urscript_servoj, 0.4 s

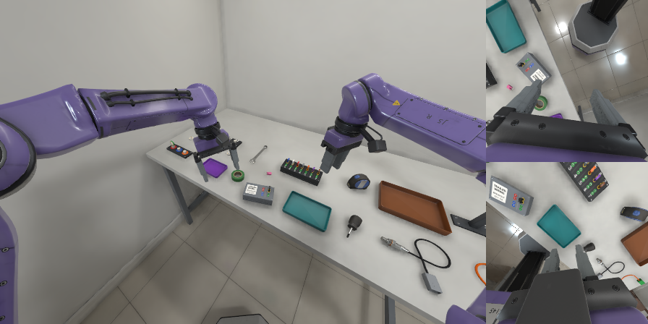R joints 134 57 64 98 71 124 153, 485 -301 222, -1 -1 -100, 34 -94 0, 34. L joints 139 7 41 76 12 -94 82, 511 38 199, -18 -17 -97, -34 93 -11, 94. Torso joints 633. Camera 135 -6 557, 75 -5 -65, -7 -100 0
servoj([2.3451, 0.9975, 1.1171, 1.7020, 1.2333, 2.1682, 2.6777]) # right
rq_move(163) # right
servoj([2.4342, 0.1302, 0.7094, 1.3238, 0.2092, -1.6473, 1.4359]) # left
rq_move(0) # left
set_torso([0.633])

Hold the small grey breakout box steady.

servoj([2.1840, 0.8321, 1.1811, 1.6546, 1.3184, 1.9878, 2.5731]) # right
servoj([2.2298, 0.0703, 0.6819, 1.1226, 0.3618, -1.6140, 1.5911]) # left
